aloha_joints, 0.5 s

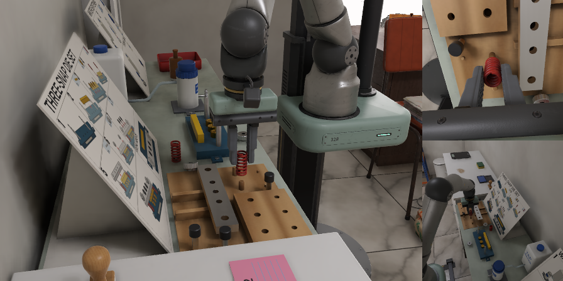R joints 66 28 30 103 -17 54 -29, 413 -340 47, 1 0 -100, 0 -100 0, 21. Torso joints 407. Camera 1103 -512 421, -89 15 -43, 17 98 -1
[1.152, 0.482, 0.532, 1.789, -0.293, 0.943, -0.498, 0.19, 0.407]

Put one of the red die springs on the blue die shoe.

[1.302, 0.281, 0.547, 1.833, -0.164, 1.070, -0.694, 0.00, 0.407]
